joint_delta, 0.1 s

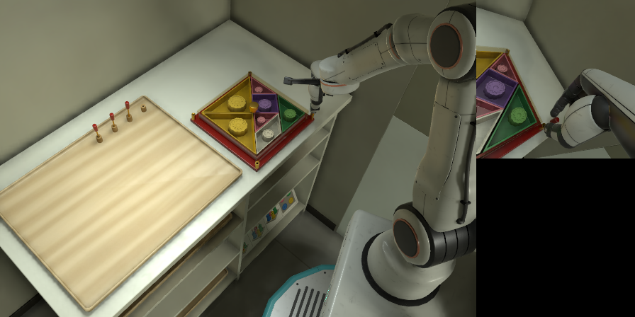R joints 49 16 129 -98 20 108, 378 -437 83, -1 -5 -100, 26 -96 4, 5, tips 22 48 176, 22 84 178, 9 63 96, -14 59 85, -31 57 77. Torso joints 530. Base. Camera 277 496 1044, 19 -55 -81, -92 -38 4

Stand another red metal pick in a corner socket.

R500500500500500500502t500499500i500502500m499499507r500499502l500500502
